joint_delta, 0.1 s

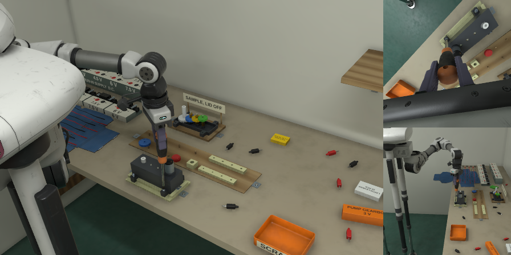R joints -56 108 79 131 69 86 -38, 576 -80 204, -1 0 -100, 62 78 -1, 31. Torso joints 642. Camera -229 -677 892, 72 44 -55, 49 -87 -6

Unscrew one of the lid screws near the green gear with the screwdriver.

R492508507502499486199491
